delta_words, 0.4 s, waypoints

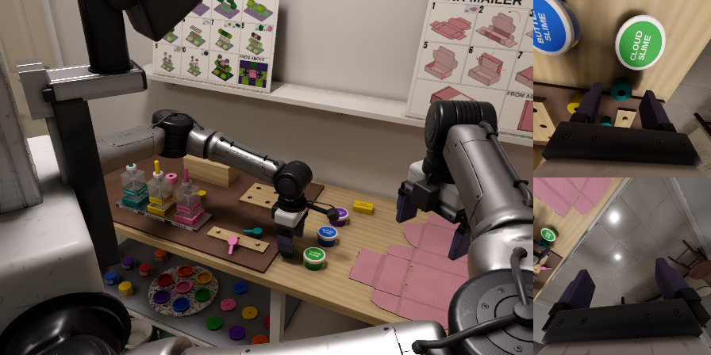R 261 401 528, 0 100 0, 50 0 -87, 94. L 68 676 848, 0 100 0, -43 0 -90, 60. Base. Camera 728, 0 51 86, 100 -1 0

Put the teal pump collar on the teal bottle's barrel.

R right 0 L down 35 close 5 B500500500
